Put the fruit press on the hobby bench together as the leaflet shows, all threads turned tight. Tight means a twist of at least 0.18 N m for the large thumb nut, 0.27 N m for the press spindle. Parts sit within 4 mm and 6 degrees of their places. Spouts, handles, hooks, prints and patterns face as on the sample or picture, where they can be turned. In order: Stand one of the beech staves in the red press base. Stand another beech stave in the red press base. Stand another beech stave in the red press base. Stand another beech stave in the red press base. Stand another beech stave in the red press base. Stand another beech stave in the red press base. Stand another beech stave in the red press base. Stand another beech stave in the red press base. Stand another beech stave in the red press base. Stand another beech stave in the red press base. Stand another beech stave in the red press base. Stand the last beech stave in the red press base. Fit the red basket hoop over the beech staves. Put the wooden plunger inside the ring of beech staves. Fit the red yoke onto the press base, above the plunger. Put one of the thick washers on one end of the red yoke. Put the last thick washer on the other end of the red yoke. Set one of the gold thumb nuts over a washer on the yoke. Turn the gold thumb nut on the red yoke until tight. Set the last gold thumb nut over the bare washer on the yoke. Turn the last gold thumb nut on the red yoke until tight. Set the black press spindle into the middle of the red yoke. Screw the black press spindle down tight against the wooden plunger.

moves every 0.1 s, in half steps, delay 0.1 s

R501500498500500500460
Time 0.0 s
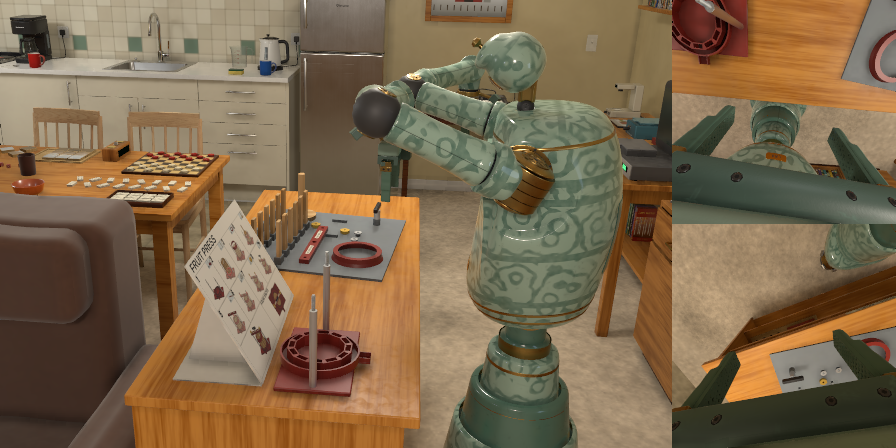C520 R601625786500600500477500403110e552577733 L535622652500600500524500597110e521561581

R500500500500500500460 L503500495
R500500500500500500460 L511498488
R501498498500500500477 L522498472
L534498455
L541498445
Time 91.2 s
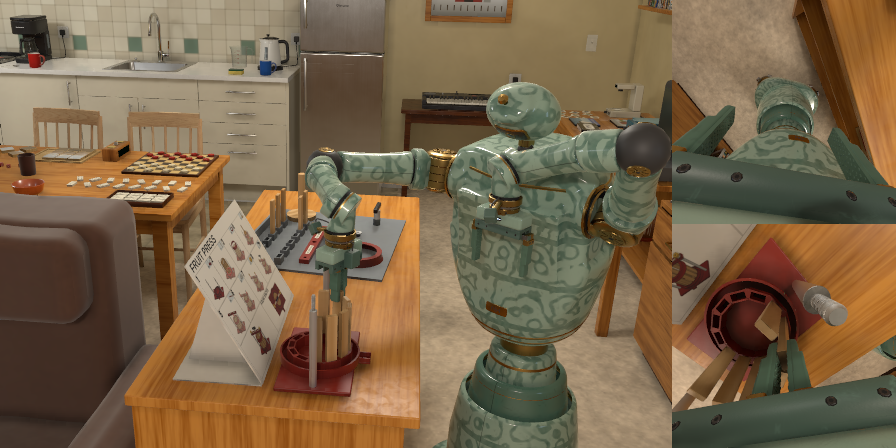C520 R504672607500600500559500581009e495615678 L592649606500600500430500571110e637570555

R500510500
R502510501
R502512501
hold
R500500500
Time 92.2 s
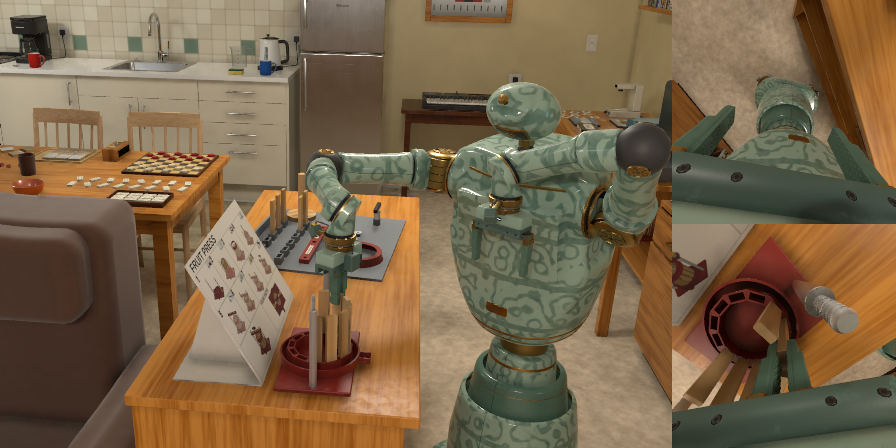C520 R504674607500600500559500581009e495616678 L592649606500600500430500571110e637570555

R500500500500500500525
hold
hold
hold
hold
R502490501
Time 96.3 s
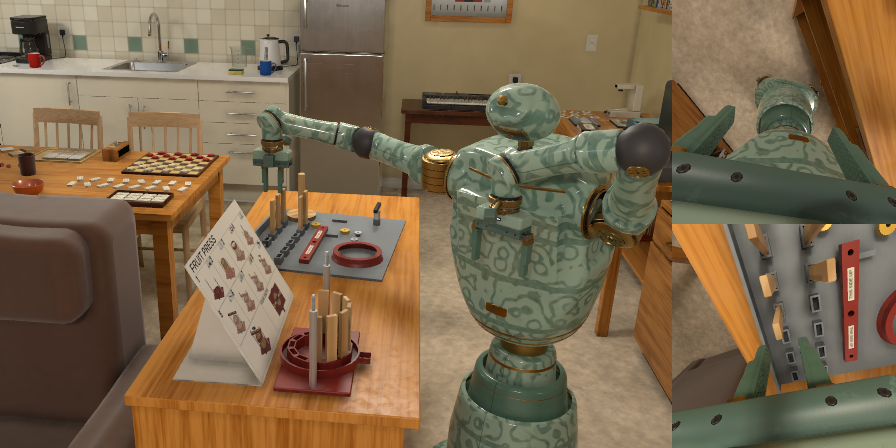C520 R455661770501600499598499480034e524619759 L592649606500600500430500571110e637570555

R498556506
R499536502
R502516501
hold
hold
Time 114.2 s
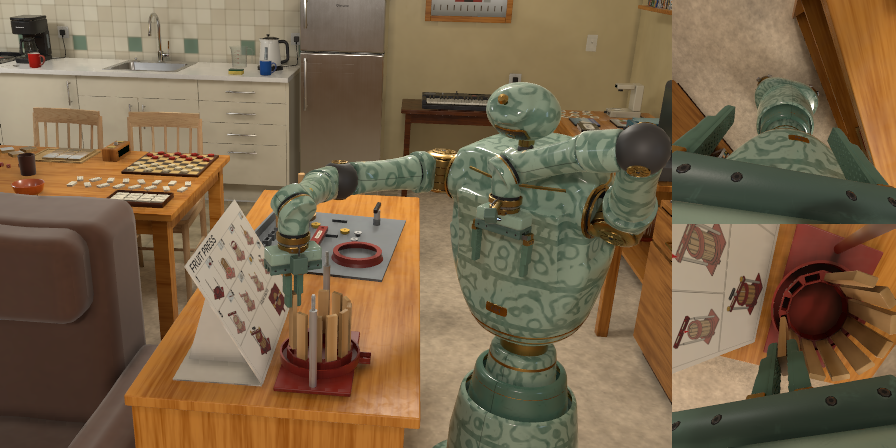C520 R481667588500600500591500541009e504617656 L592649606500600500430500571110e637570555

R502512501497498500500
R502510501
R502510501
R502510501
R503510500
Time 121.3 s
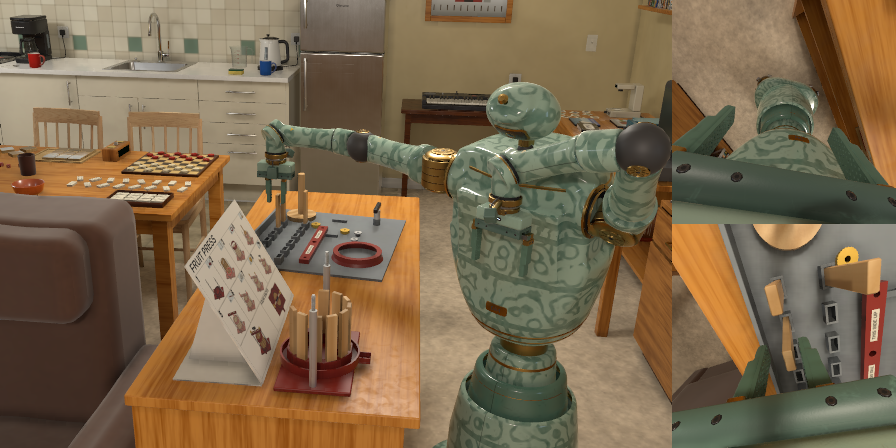C520 R456676787500600499598500479034e521621756 L592649606500600500430500571110e637570555

R501500498
hold
hold
R500498500
R504496501
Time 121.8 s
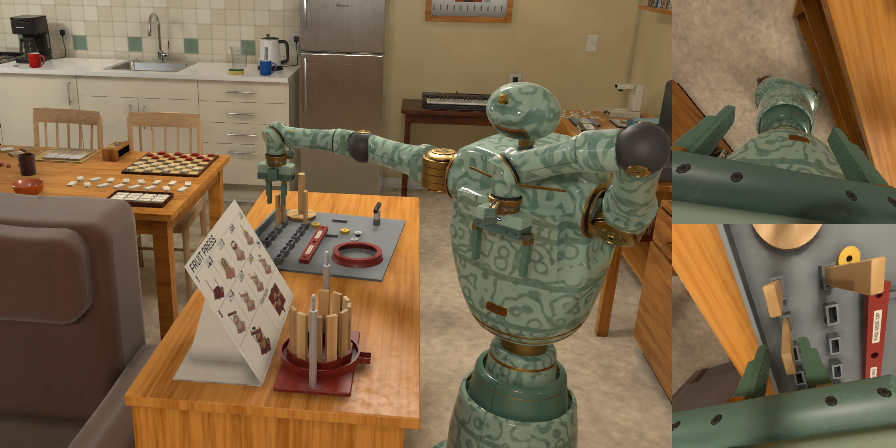C520 R456677787500600500598500479034e522621757 L592649606500600500430500571110e637570555

R509494501
R510494502
hold
R503498500
R501500498501500498500
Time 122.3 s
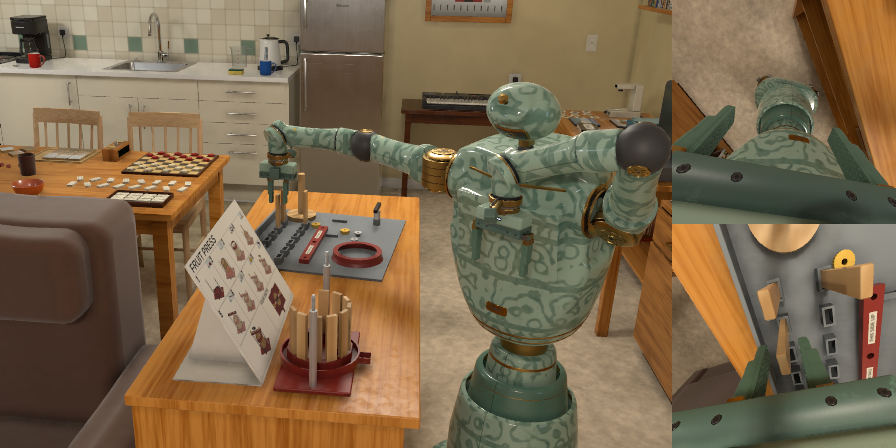C520 R458676787500600500598500479034e524621758 L592649606500600500430500571110e637570555

hold
hold
hold
R500498500500500500466
hold
hold
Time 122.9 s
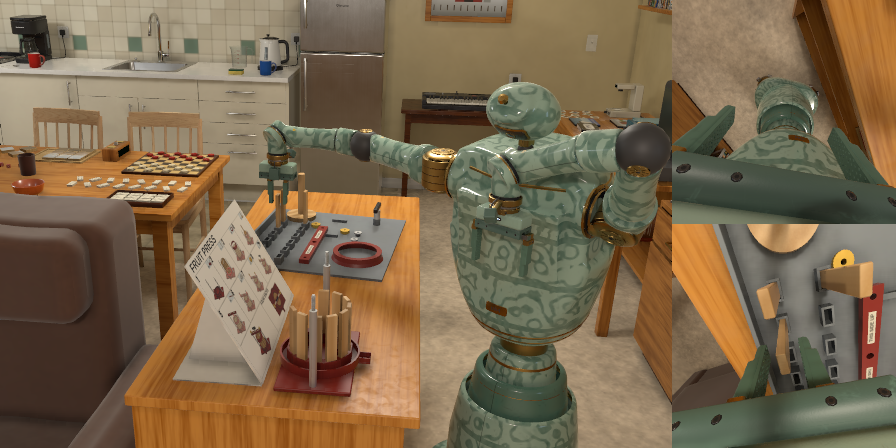C520 R458676787500600500598500479028e523621758 L592649606500600500430500571110e637570555

hold
hold
R502492501
R502482501
R503462500
R502442497
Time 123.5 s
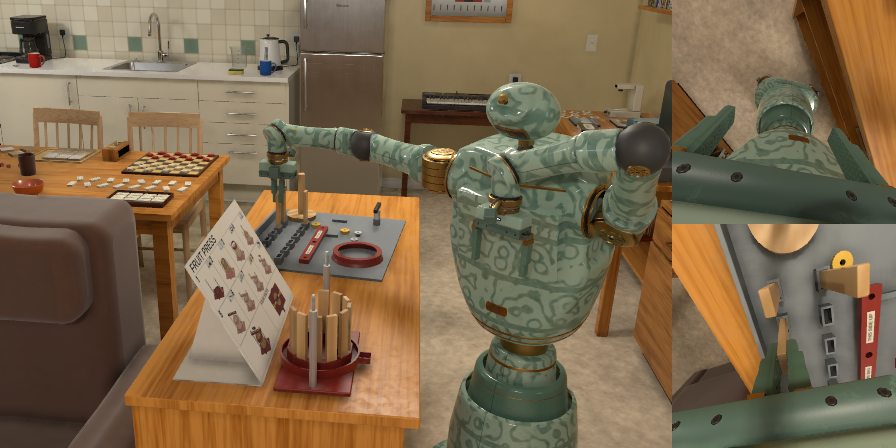C520 R458674787500600500598500479009e523620758 L592649606500600500430500571110e637570555

R508432486e510486507
R514432466e525488517
R524446438
R534466409500498500500
R541488389
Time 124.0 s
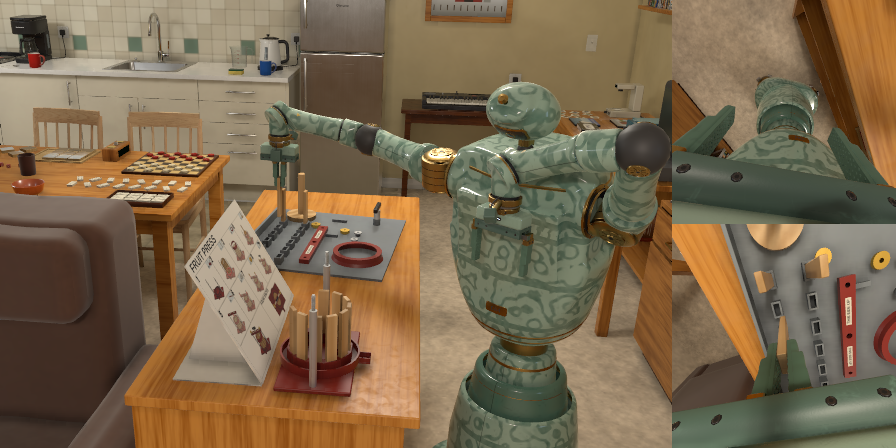C520 R460659780500600501598500479009e529617762 L592649606500600500430500571110e637570555

R541502379497498500500e538520522
R538510375496498499500
R532512374
R528512373498498499500
R522510371498496499500
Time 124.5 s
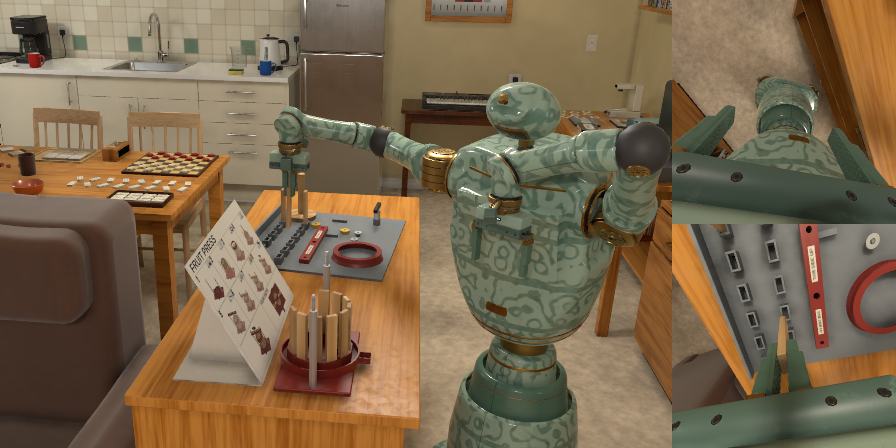C520 R469659751499600501598501480009e538620767 L592649606500600500430500571110e637570555

R517506371e459516479
R513504370498496499500
R509502369
R511502369
R513500370498498499500
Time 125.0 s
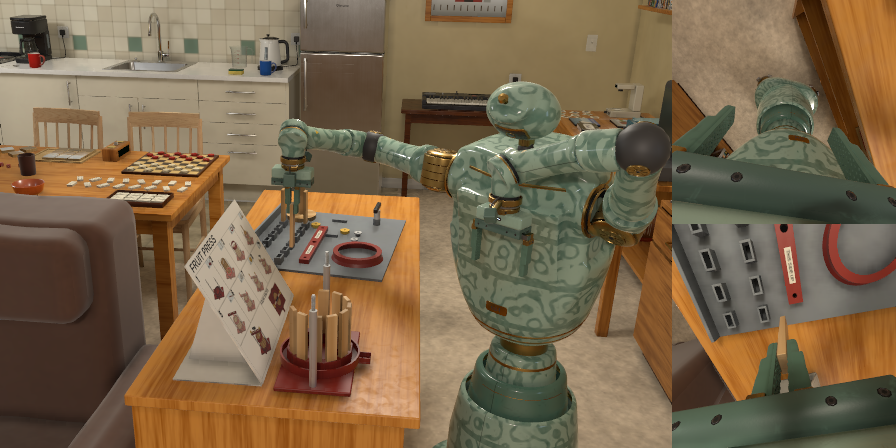C520 R473661718500600501599500483009e527622761 L592649606500600500430500571110e636569555

R514498368497496500500
R514496368
R516494369498498499500
R515492371498498499500
R515490371498496499500
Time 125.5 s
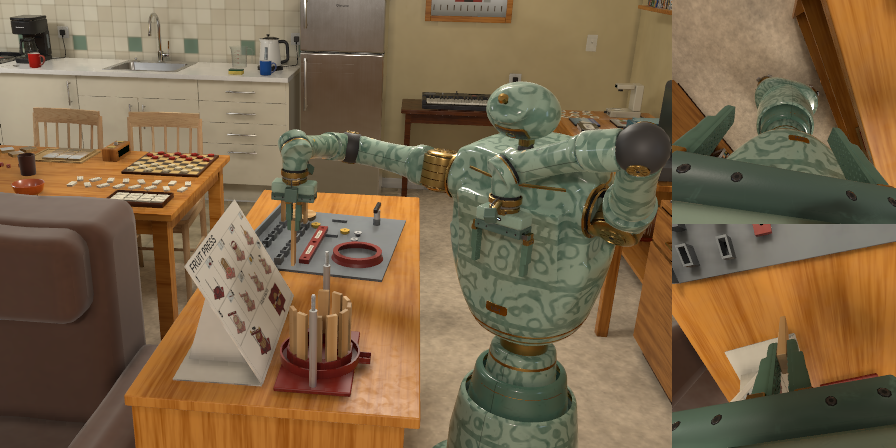C520 R476661684500600501599500485009e511619746 L592649606500600500430500571110e636569555

R512486372e444478402
R510482370
R507480371499498502500
R507484371499496502500
R506486373
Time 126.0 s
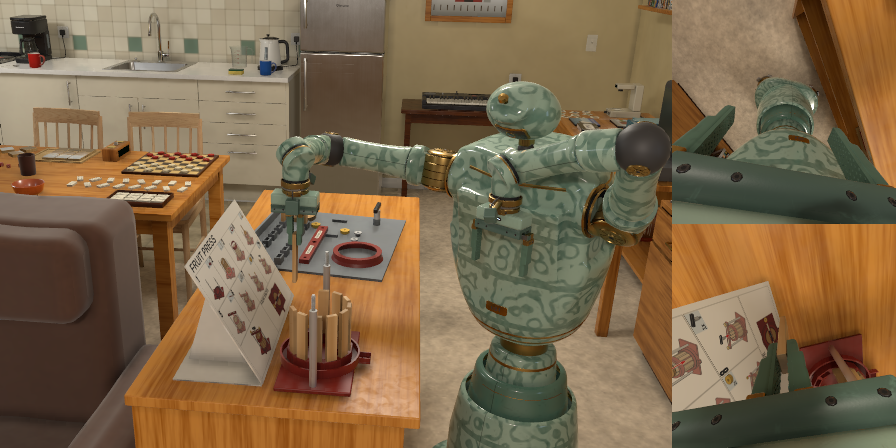C520 R478658652500600501599500487009e497614719 L592649606500600500430500571110e636569555

R506488373497498500500
R506492370497498500500
R506496370499498502500
R505504374499498502500
R506514380499498502500
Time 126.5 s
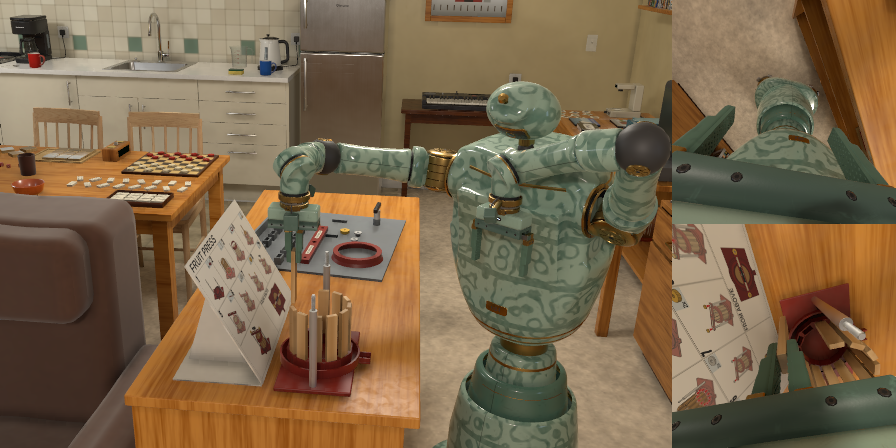C520 R479656619501600501599500489009e494611687 L592649606500600500430500571110e636569555

R504526403
R502538431
R500540461
R501534484
R501520496
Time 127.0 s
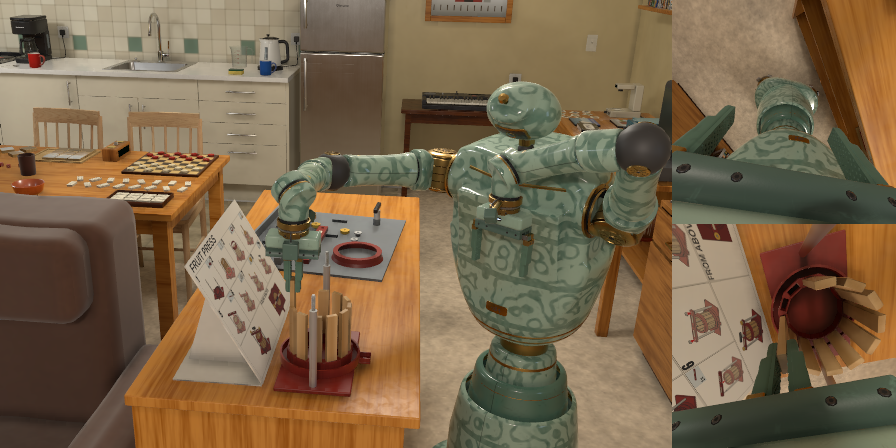C520 R480663597500600501600500490009e500615665 L592649606500600500430500571110e636569555

hold
hold
hold
R500502503
R500508503
R500510500
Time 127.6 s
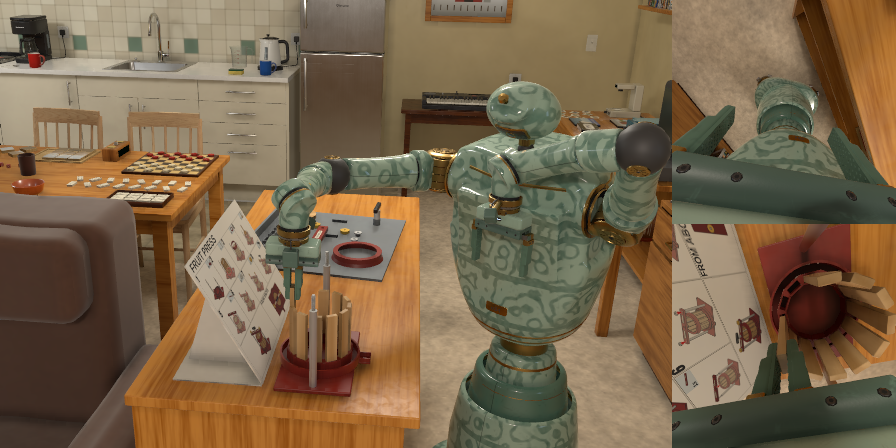C520 R480666596500600500600500490009e500616665 L592649606500600500430500571110e636569555

R500510500
R500510500
R502510501
R502510501
R502510501
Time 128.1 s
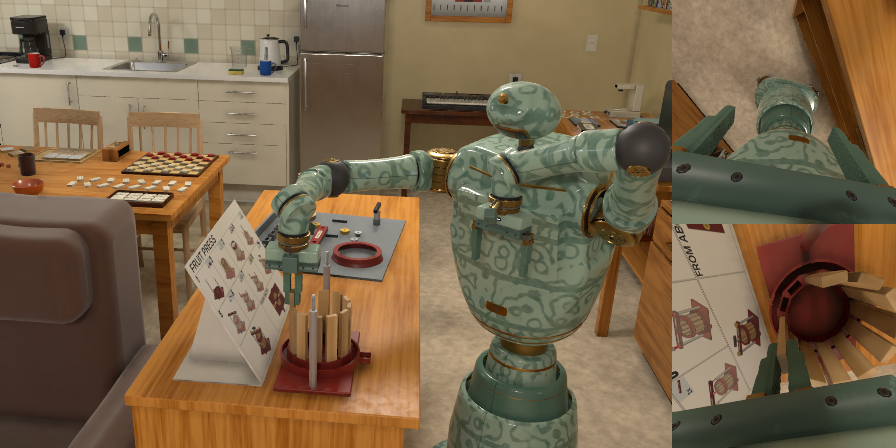C520 R480669596500600500600500490009e499618665 L592649606500600500430500571110e636569555

R500512500
R500512500
R502510501
R502510501
R502510501
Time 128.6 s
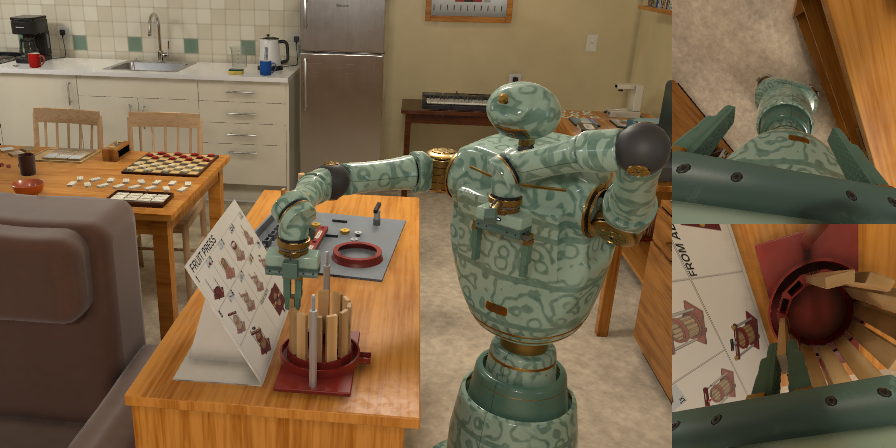C520 R480673596500600500600500490009e499620665 L592649606500600500430500571110e636569555

R502510501498500499500
R502510501
R502512501
R502510501
R502510501
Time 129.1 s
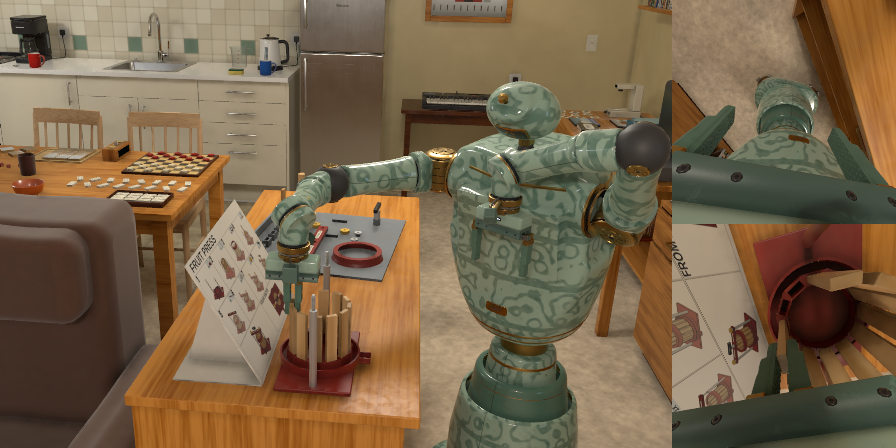C520 R480675596500600500600500490009e499622666 L592649606500600500430500571110e636569555

hold
R500500500500500500500
hold
hold
hold
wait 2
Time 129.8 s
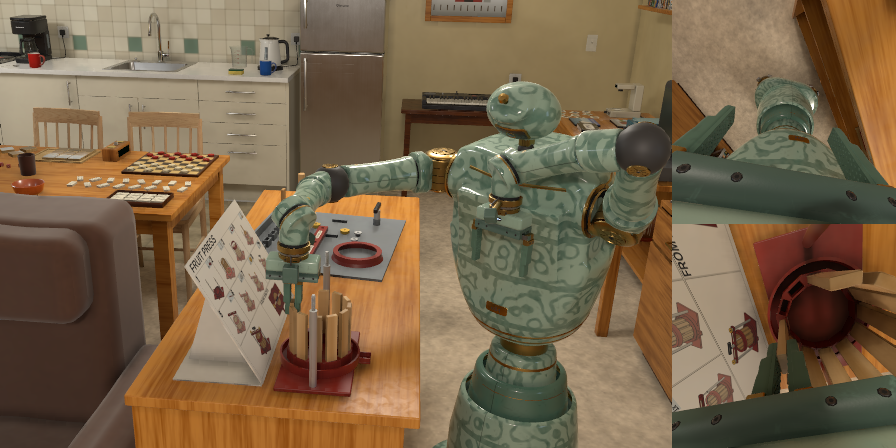C520 R480675596500600500600500490009e499622666 L592649606500600500430500571110e636569555

R500500500501500498525
hold
hold
hold
R502496501
R502490501
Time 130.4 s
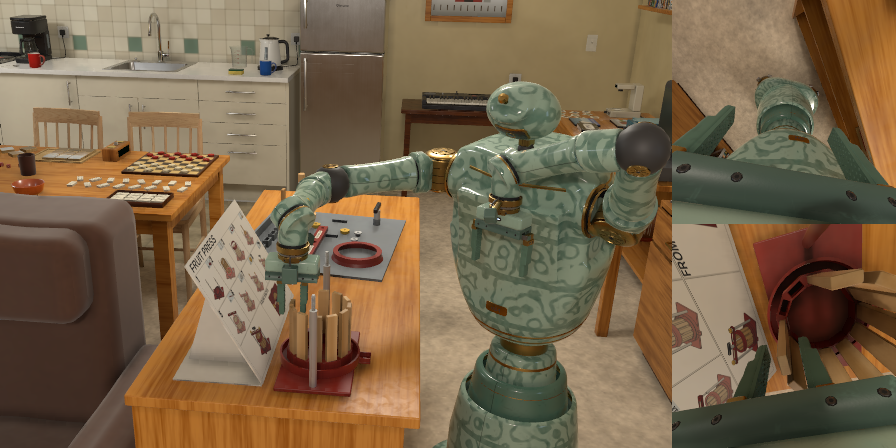C520 R480675596500600500600500490034e499622665 L592649606500600500430500571110e636569555

R500478503
R502458504
R502440504
R502436518
R503442541
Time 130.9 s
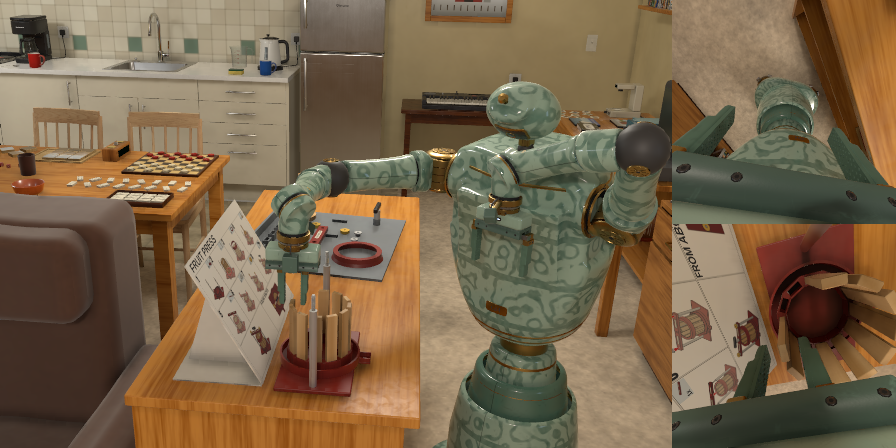C520 R480667597500600500600500490034e499617666 L592649606500600500430500571110e636569555

R503458573
R503474600
R503490617500502500500
R505500626
R504508627501502498500
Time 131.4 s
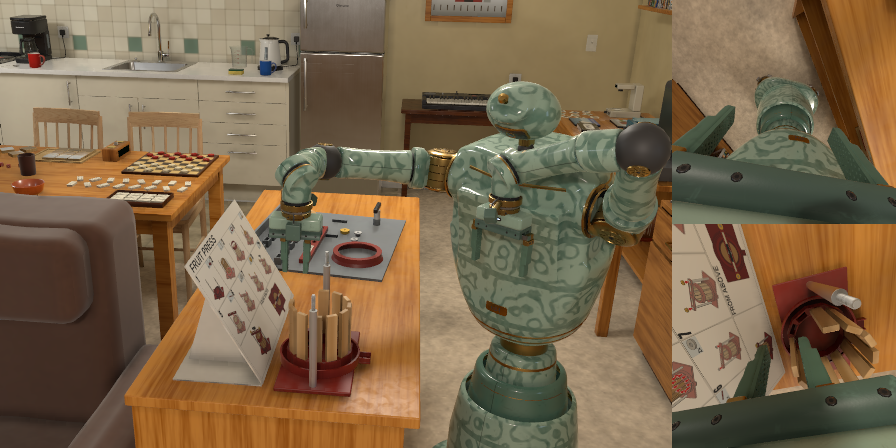C520 R481658616500600499599500490034e494613686 L592649606500600500430500571110e637570555

R499514626501502498500
R498518625501502498500
R495522626501502498500
R493522625501502498500
R492522626501504498500
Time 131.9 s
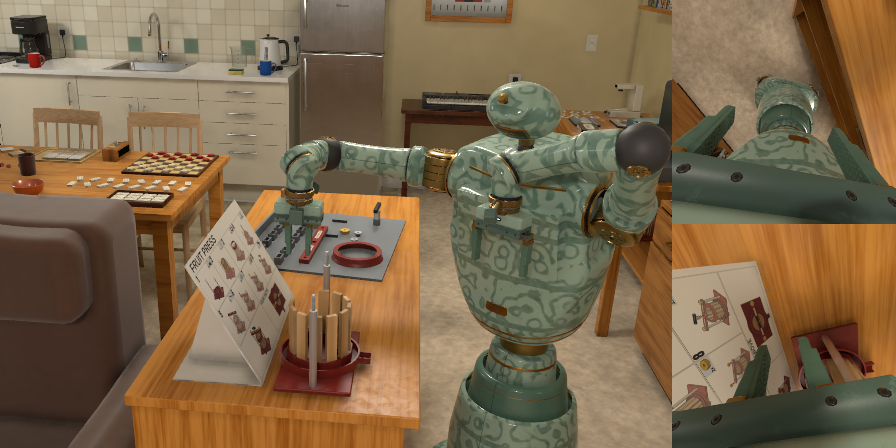C520 R480661648500600499599500488034e496617718 L592649606500600500430500571110e637570555

R492518626
R495516626
R495512626502502501500
R497508627
R497504627503504500500
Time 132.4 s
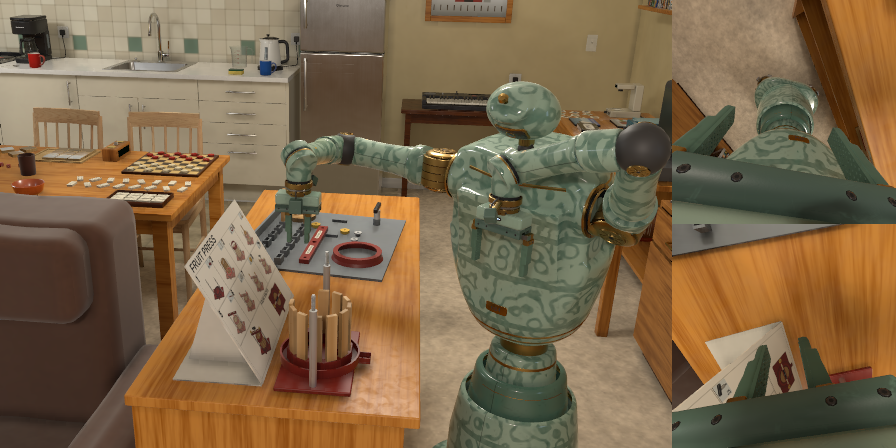C520 R479666677500600499599500486034e510620745 L592649606500600500430500571110e637570555

R497502627
R498500625e574508559
R498496625500502500500
R495492626
R494490627503504500500
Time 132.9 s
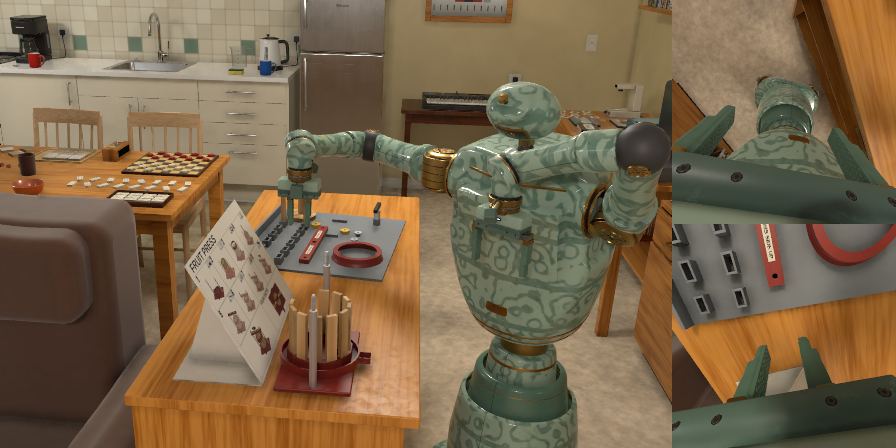C520 R478666713500600499599500484034e529621762 L592649606500600500430500571110e637570555

R493486625
R492484624e547490520
R492482624500502500500e540490516
R493482625e529484511
R498482625502504501500e521480508
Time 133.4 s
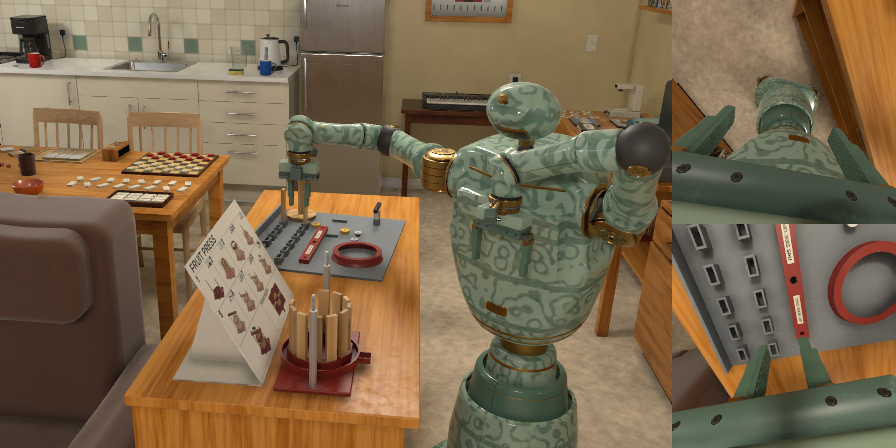C520 R476662745500600499598500482034e543619769 L592649606500600500430500571110e637570555

R500484625e518480505
R503488624503502500500e510482502
R505494626503502500500
R508506621
R510516612502502501500
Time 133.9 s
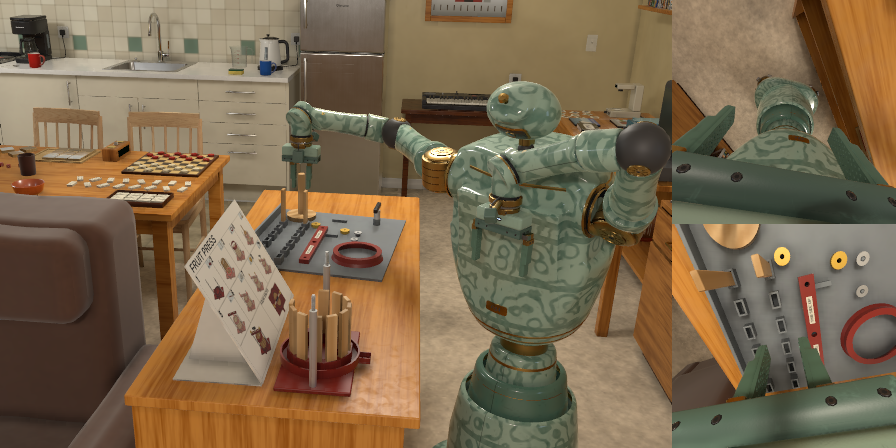C520 R477659777500600499598499480034e547614770 L592649606500600500430500571110e637569555

R508532586
R505548559
R501560530
R499564509e499538502
R497552500
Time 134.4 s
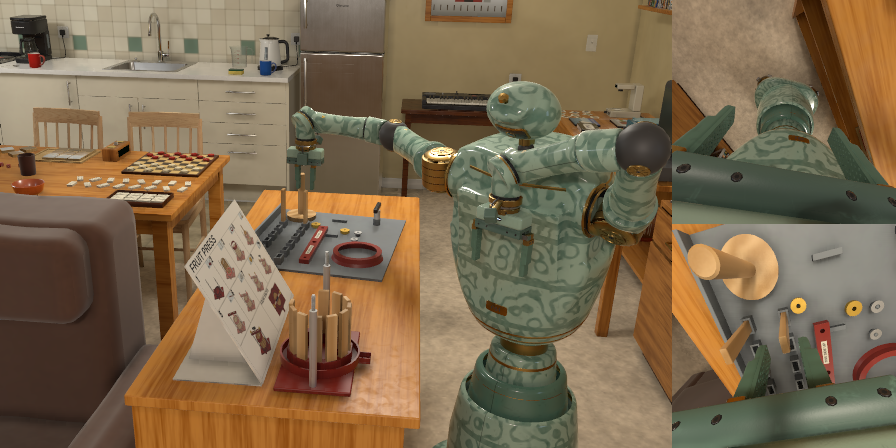C520 R479668797500600499598500479034e545616770 L592649606500600500430500571110e636569555

R498534499
R500516500
hold
hold
R500498500500500500466
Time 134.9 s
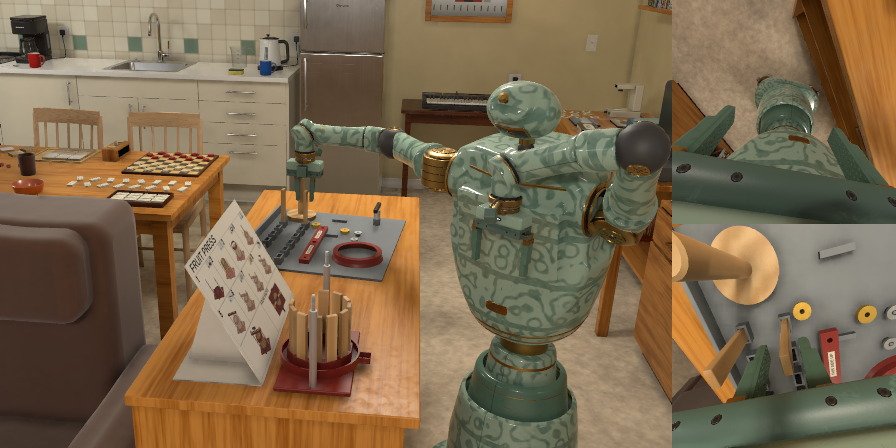C520 R479677797500600500598500479034e545621770 L592649606500600500430500571110e636569555

hold
hold
hold
R500498500
R503488500
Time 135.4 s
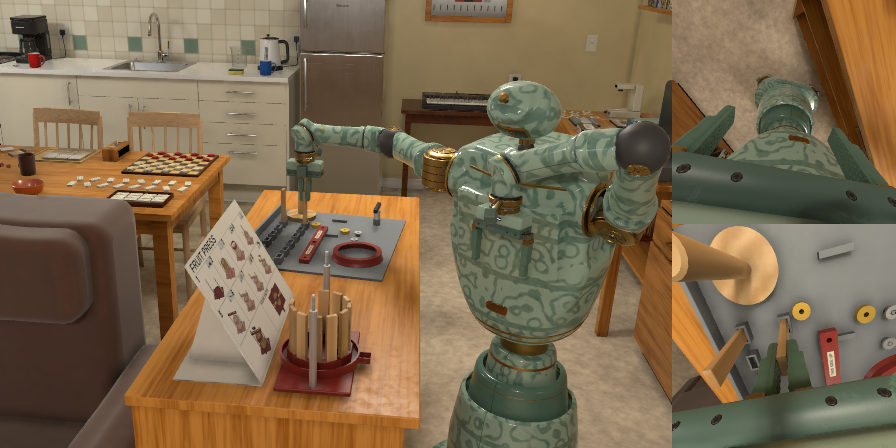C520 R479677797501600500598499479009e545621770 L592649606500600500430500571110e636569555

R506476499
R506456499
R505436496
R506430477500496500500
R507436456500490500500
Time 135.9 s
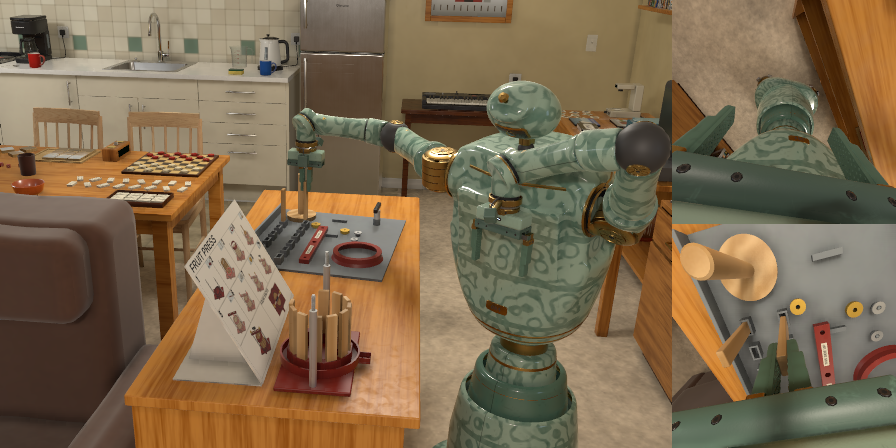C520 R479666796500600500598500479009e546617770 L592649606500600500430500571110e636569555

R508454425500478500500e525484506
R511474400498466499500e527498507
R512496382498456499500
R512508374498448499500
R510514370498444499500
